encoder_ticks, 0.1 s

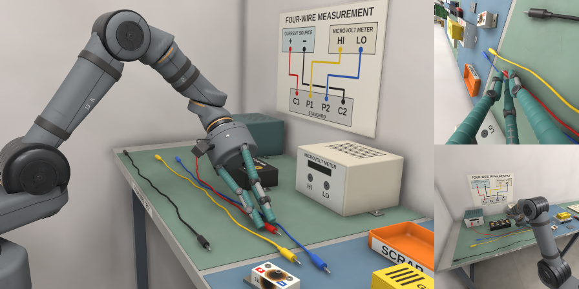R joints 2 21 31 104 -78 77 -43, 449 -352 20, -35 -67 -65, -61 69 -38, 15. Torso joints 555. Base. Camera -175 -633 333, 82 51 -24, 53 -85 0
2075,2292,2396,3229,1161,2923,1559,15,555,0,0,2048

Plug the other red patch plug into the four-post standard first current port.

2074,2291,2392,3228,1162,2924,1556,0,555,0,0,2048
